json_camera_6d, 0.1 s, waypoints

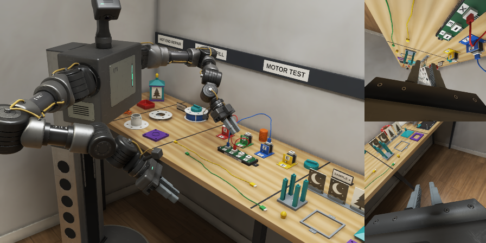R -24 220 1090, 74 64 20, -8 38 -92, 22. L 236 40 1626, 55 81 -19, 65 -27 71, 26. Base. Camera 1615, 3 -92 -38
{"right": {"position": [-0.024, 0.220, 1.090], "rotation": [0.666, -0.669, -0.329, -0.075, 0.378, -0.923], "gripper": 0.022}, "left": {"position": [0.236, 0.040, 1.626], "rotation": [-0.525, 0.517, 0.676, 0.648, -0.272, 0.712], "gripper": 0.026}, "base": [0.000, 0.000, 0.000]}

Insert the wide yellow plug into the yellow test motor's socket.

{"right": {"position": [-0.025, 0.221, 1.089], "rotation": [0.673, -0.663, -0.326, -0.073, 0.380, -0.922], "gripper": 0.022}, "left": {"position": [0.236, 0.040, 1.626], "rotation": [-0.527, 0.510, 0.680, 0.649, -0.275, 0.709], "gripper": 0.026}, "base": [0.000, 0.000, 0.000]}
